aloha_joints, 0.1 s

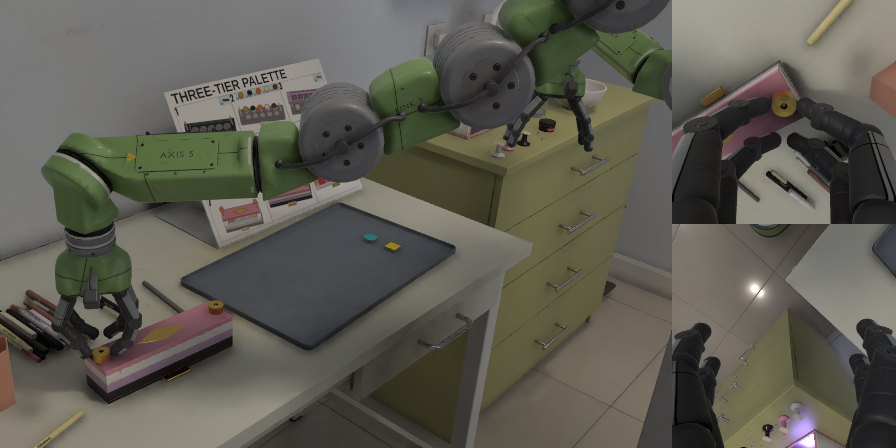R joints 10 -38 96 49 129 137 65, 436 -258 203, 0 0 -100, 60 80 0, 126, tips 18 -74 147, 18 74 147, -18 74 147, -18 -74 147. L joints 53 45 6 33 35 -101 -138, 442 647 74, 6 -4 -100, 43 90 -1, 22, tips 19 19 147, 18 -19 146, -18 -10 144, -18 11 144. Torso joints 753. Base. Camera -418 964 695, 69 -57 -44, -61 -79 6
[0.925, 0.785, 0.113, 0.570, 0.613, -1.755, -2.409, 0.18, 0.019, 0.019, 0.147, 0.018, -0.019, 0.146, -0.018, -0.010, 0.144, -0.018, 0.011, 0.144, 0.177, -0.668, 1.682, 0.857, 2.245, 2.387, 1.140, 1.00, 0.018, -0.074, 0.147, 0.018, 0.074, 0.147, -0.018, 0.074, 0.147, -0.018, -0.074, 0.147, 0.753, 0.000, 0.000, 0.000]

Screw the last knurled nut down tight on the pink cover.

[0.924, 0.772, 0.150, 0.537, 0.570, -1.698, -1.915, 0.26, 0.019, 0.024, 0.147, 0.018, -0.025, 0.146, -0.018, -0.021, 0.146, -0.018, 0.020, 0.146, 0.177, -0.668, 1.682, 0.858, 2.245, 2.386, 1.140, 1.00, 0.018, -0.074, 0.147, 0.018, 0.074, 0.147, -0.018, 0.074, 0.147, -0.018, -0.074, 0.147, 0.753, 0.000, 0.000, 0.000]
